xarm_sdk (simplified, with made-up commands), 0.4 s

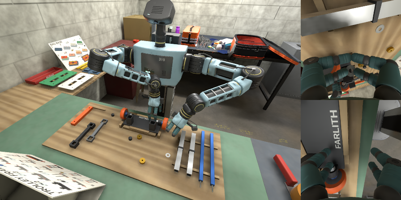R 274 53 59, 5 8 -100, -100 1 -5, 85, tips 19 -50 131, 19 50 131, -19 50 131, -19 -50 131. L 395 169 67, 17 -42 -89, 96 -13 24, 0, tips 19 7 106, 19 -6 105, -19 -13 109, -19 14 109. Base. Camera 927 222 652, -78 -24 -58, -31 95 3
right.set_servo_cartesian([273.6, 53.0, 58.8, -177.2, 4.3, -90.1])
right.set_gripper_position(643)
right.move_thumb(18.6, -50.4, 131.1)
right.move_index(18.6, 50.3, 131.2)
right.move_middle(-18.6, 50.2, 131.3)
right.move_ring(-18.6, -50.4, 131.2)
left.set_servo_cartesian([395.1, 168.5, 67.0, 165.0, 22.8, 76.6])
left.set_gripper_position(0)
left.move_thumb(18.6, 7.3, 106.2)
left.move_index(18.6, -6.0, 105.0)
left.move_middle(-18.6, -13.0, 109.2)
left.move_ring(-18.6, 13.6, 109.3)
base.move(0.0, 0.0, 0.0)

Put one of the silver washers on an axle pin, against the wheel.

right.set_servo_cartesian([273.5, 53.5, 58.8, -177.2, 4.3, -90.0])
right.set_gripper_position(644)
right.move_thumb(18.6, -50.6, 131.0)
right.move_index(18.6, 50.6, 131.2)
right.move_middle(-18.6, 50.1, 131.3)
right.move_ring(-18.6, -50.6, 131.3)
left.set_servo_cartesian([325.8, 176.9, 38.8, 179.9, 35.2, 89.9])
left.move_thumb(18.6, -0.8, 98.1)
left.move_index(18.6, 5.1, 93.1)
left.move_middle(-18.6, 5.3, 92.6)
left.move_ring(-18.6, -4.9, 92.7)
